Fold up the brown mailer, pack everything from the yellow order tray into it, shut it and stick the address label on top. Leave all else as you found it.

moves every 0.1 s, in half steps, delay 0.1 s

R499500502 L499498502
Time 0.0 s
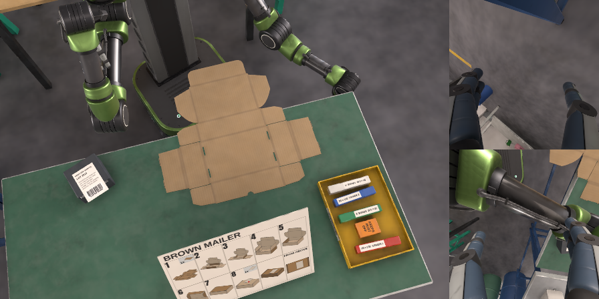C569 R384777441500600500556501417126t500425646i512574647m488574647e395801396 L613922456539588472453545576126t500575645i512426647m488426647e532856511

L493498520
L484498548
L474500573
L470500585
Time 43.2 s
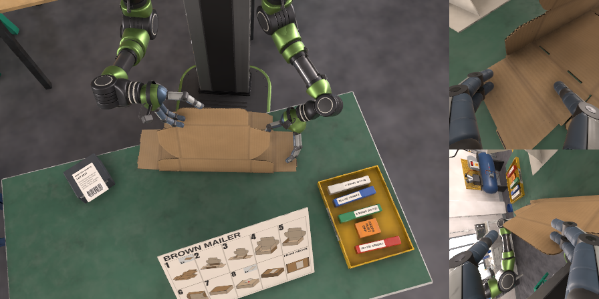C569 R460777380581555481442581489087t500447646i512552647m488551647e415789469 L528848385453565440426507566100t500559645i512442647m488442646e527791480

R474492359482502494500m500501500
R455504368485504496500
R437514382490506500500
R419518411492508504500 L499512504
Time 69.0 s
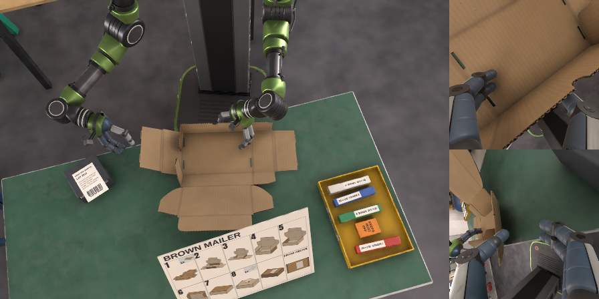C569 R399838385563569464426567500050t500466645i512533647m488533647e404788470 L489846398466591475423488562091t500556646i512448647m488447645e528790486

R567504501497496490500
R576464500496492489500
R578438499497490488500
R584430499497486488500
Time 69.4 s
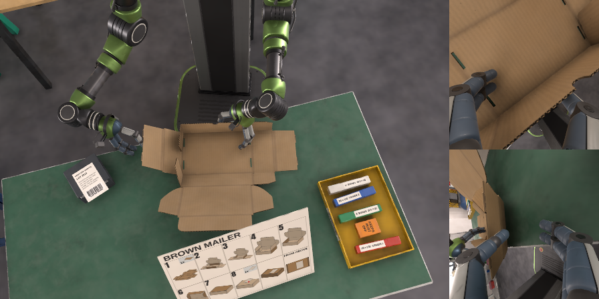C569 R411837385568564465430572496050t500466645i512533647m488533647e407789472 L489846398466591475423488563091t500556646i512448647m488447645e528790486

R587436498497484488500
R592444497495482486500
R592458497492482487500
R591472496491482488500
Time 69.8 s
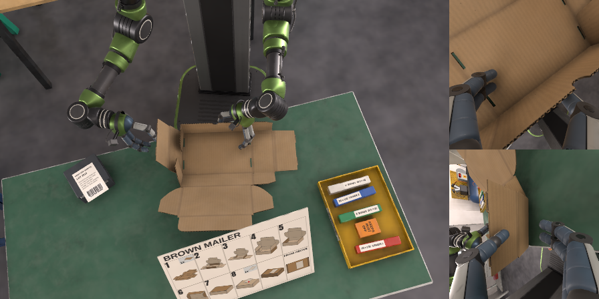C569 R426827385575559471436576488049t500467645i512533647m488533647e411789474 L489846398466591475423488562091t500556646i512448647m488447645e528790486

R591490496490484493500t500499501
R588504494490484500500
R576514495490488513500t500498501
R562520497493492525500t500499500
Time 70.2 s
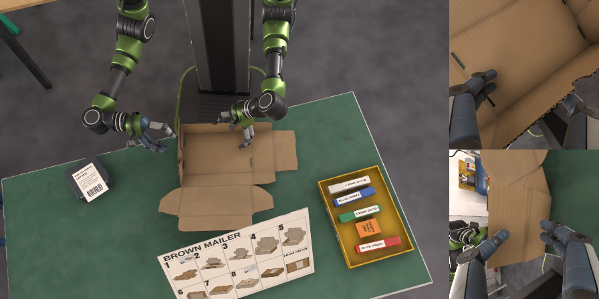C569 R440827384578557475438576478050t500466646i512533647m488533647e413789473 L489846398466591475423488562091t500556646i512448647m488447645e528790486

R547524501497500533500
R535526504501508536500
R524532508501522531500
R514536511502530524500
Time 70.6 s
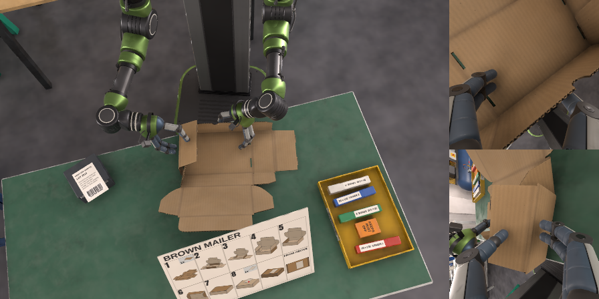C569 R446830384568569474427564479051t500465646i512533647m488533647e415790476 L489846398466591475423488562091t500556646i512448647m488447645e528790486

R508528509501528516500
hold
Rt500503500
Rt500503499
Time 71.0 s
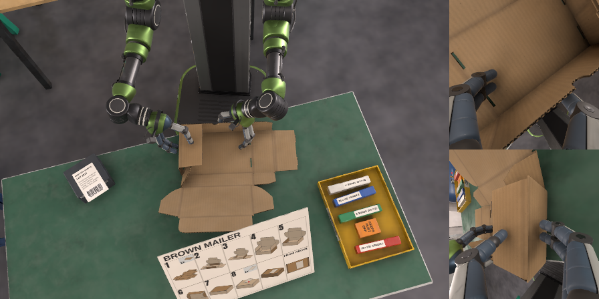C569 R447835385558574466419558489052t500463646i512533647m488533647e417791485 L489846398466591475423488562091t500556646i512448647m488446645e528790486

hold
R500502500t500504499
hold
Rt500504500
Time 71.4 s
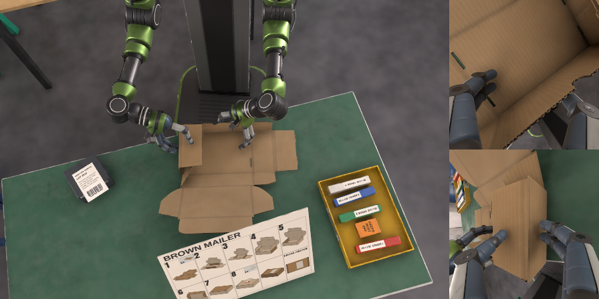C569 R447835385557574465419558490052t500464645i512533647m488533647e417791486 L489846398466591475423488562091t500556646i512448647m488447645e528790486

Rt500505500 L501510506505500504500
L506508509505514504500
L509502512505526504500
Rt500505500 L511482516500532503500
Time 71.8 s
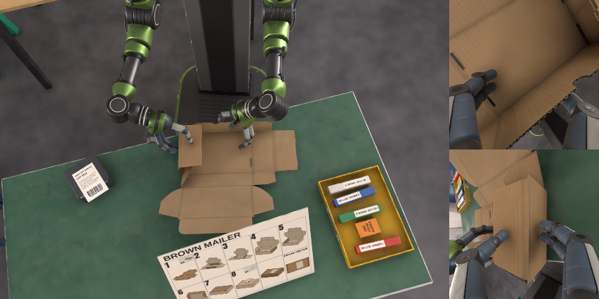C569 R447835385557574465419558490051t500465645i512533647m488533647e417791486 L490845398464591478427488567091t500555646i512448647m488447645e528790484

L509458514495526504500i500498500m500499501
L503420512486512502500t500501500
L500396507483496502500i500498500
L496384492483480502500
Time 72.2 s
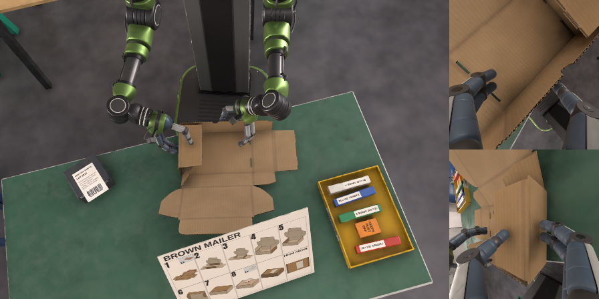C569 R447835385557574465419558490049t500466646i512533647m488533647e418791486 L490836400461589476434491574092t500555646i512447647m488446646e528790486

L494388475488470506500
L494396455494462511500
L494408442500460513500
Rt500503499 L494412435503456515500
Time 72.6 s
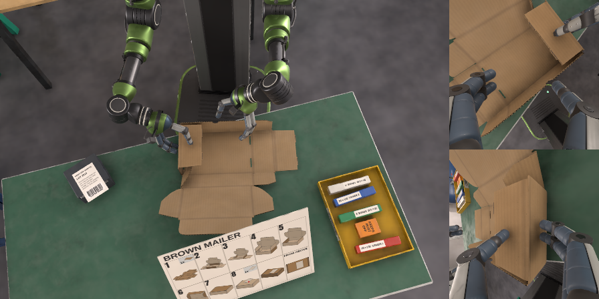C569 R447835385557574465419558490049t500467646i512533647m488533647e417791486 L490818394463586465421491561092t500556646i512446647m488446646e528790486

Rt500502499 L494422438505458514500
L496444456503470510500
hold
hold
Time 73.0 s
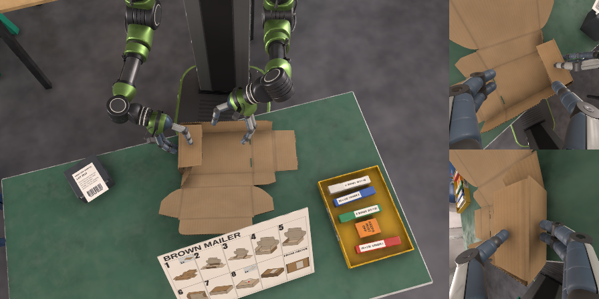C569 R447835385557574465419558490049t500466645i512533647m488533647e418791486 L489808385465585460412485545092t500556646i512446647m488446646e528791481

Rt500502500
hold
hold
L505498474498496503500
L511498433494492508500
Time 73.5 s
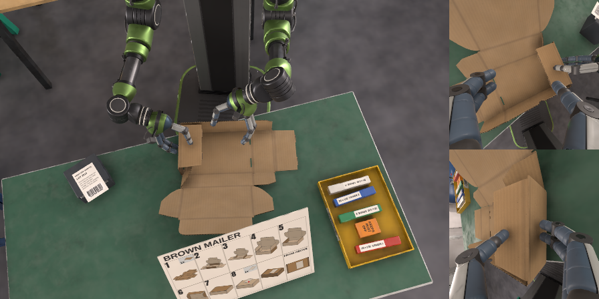C569 R447835385557574465419558490050t500466645i512533647m488533647e418791486 L489808384465585460412485544092t500556646i512446647m488446646e528791481

L517496392489488512500
L520496372488484513500
Rt500502501 L522496366486482515500
L522494366486482515500
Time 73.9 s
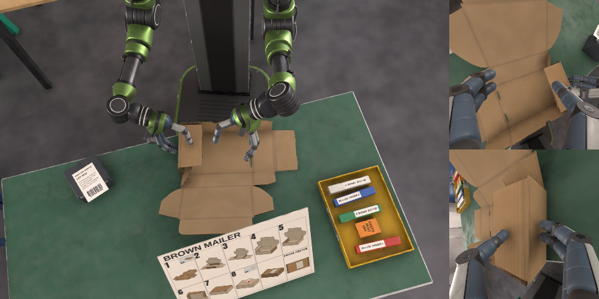C569 R447835385557574465419558490050t500466645i512533647m488533647e418791486 L491807368463580453410481540092t500556646i512446647m488446646e528790472

L522494366486482515500
Rt500502500 L522494366486484515500
L522494366486484515500
L522494366486482515500
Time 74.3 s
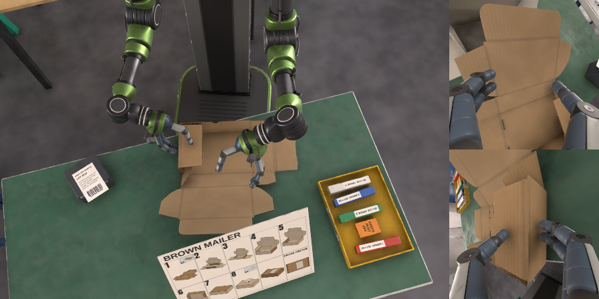C569 R447835385557574465419558490050t500466646i512533647m488533647e418791486 L495806343461573444408475532092t500556646i512446647m488446646e529787453

Rt500501499 L519504373488484513500
L513520387490486510500
L507540408
L502554428
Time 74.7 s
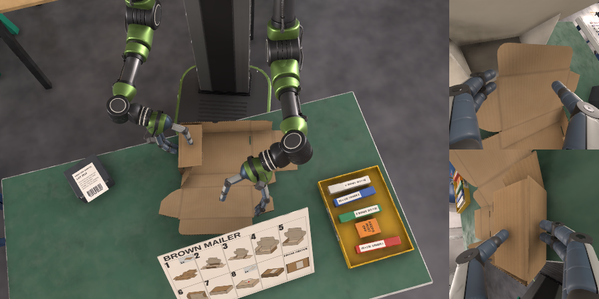C569 R447835385557574465419558490050t500466645i512533647m488533647e418791486 L498809323461567437408471526092t500556646i512446647m488446646e530782440

L490554450499498502500
L477542467
L469514491497500500500
L466484515494500498500
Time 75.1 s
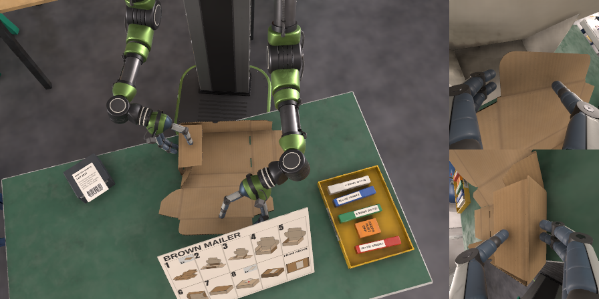C569 R447835385557574465419558490050t500466645i512533647m488533647e418791486 L496816316461566436408470526092t500556646i512446647m488446646e530779434

L473454539490500500500
L482430559486498499500
L491418578483500499500
Rt500502500 L494412594480500500500
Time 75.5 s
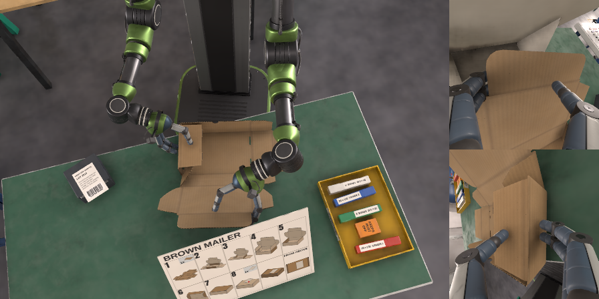C569 R447835385557574465419558490050t500466645i512533647m488533647e418791486 L492809322462563432408472527093t500556646i512446647m488446646e528782439

L496418605480500500500
L497428613480500500500
L497438616480500500500
L496444618480502500500
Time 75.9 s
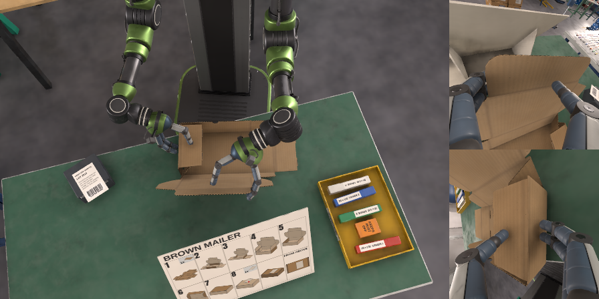C569 R447835385557574465419558490050t500465645i512533647m488533647e418791486 L491796338462555426407476529093t500556646i512446647m488446646e528788456

L496454608484502501500
L497466596492504504500
L500476583499506504500
Rt500505500 L500482576502506504500
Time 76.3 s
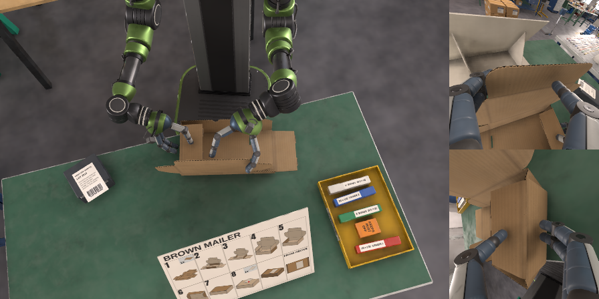C569 R447834385558574465419558490052t500463646i512533647m488533647e417791486 L491788357460549422408477533093t500556646i512446647m488445646e528791477

Rt500505500 L501486558502506504500
Rt500506500 L499492537m500501501
L499496517
Rt500506500 Lm500502501
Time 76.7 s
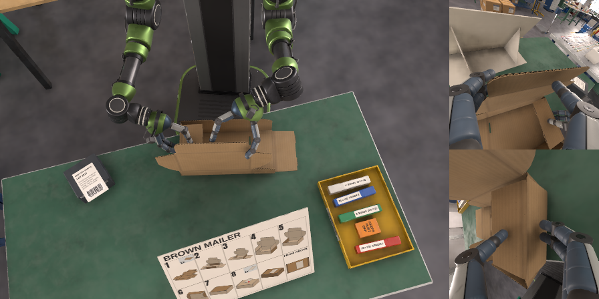C569 R447834385558574465419558489051t500464646i512533647m488533647e417791486 L491787364458549424409476535094t500556646i512446647m488444647e528790482

Lm500503500
hold
R502506501499500504500 Lm500504500
R502510501496502512500t500506500
R505514504493506520500t500507499
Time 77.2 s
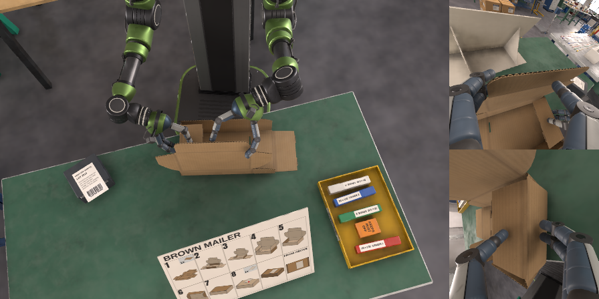C569 R447834385558574465419558489051t500465646i512533647m488533647e417791486 L491786364457549424410475535093t500556646i512446647m488445647e528790483

R506518505488508526500
R508522506487508528500
R506520505489506524500
R500500500501500498500t500508500 L500500500m500503500
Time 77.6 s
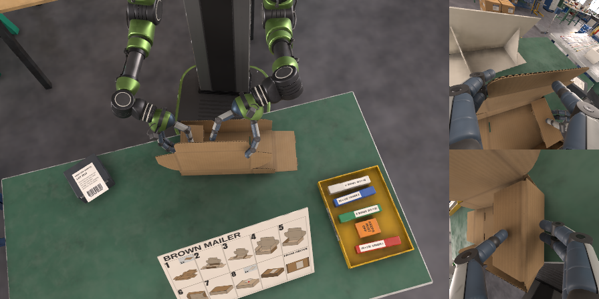C569 R447835385547577457413547489052t500464645i512533647m488533647e418790491 L490786365457549424410475535093t500556646i512446647m488446647e528790483

R498500499508496493500t500509500
hold
hold
hold
